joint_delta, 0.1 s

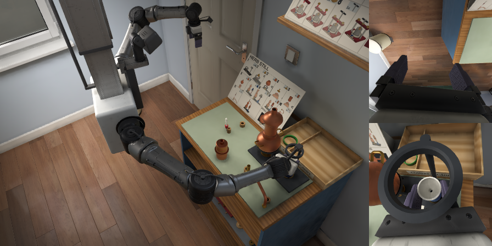R joints 91 63 -101 69 -52 34 -43, 685 -480 983, 71 39 -59, 48 -88 -1, 42. L joints 133 49 -116 91 117 -98 38, 516 325 1190, 0 0 -100, 0 -100 0, 94. Torso joints 278. Base. Camera 78 -1116 2115, 15 67 -73, 95 -30 -8

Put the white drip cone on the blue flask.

R498498499500498494501495 B500500500
